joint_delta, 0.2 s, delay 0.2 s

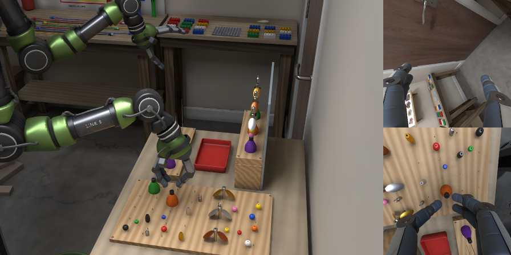R joints 10 -10 111 -18 -70 -150, 436 -309 76, -5 4 -100, -78 62 7, 18, tips 0 -18 145, 12 18 147, -12 17 147. L joints 0 9 109 0 -102 0, 642 221 226, 83 0 -56, -56 0 -83, 126, tips 0 75 145, 12 -74 147, -12 -74 147. Torso joints 778. Base. Camera 126 -1176 826, 33 78 -53, 92 -40 -1

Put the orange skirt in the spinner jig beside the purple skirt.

R499499462495537514501t500500500i500500500m500500500 B500500500
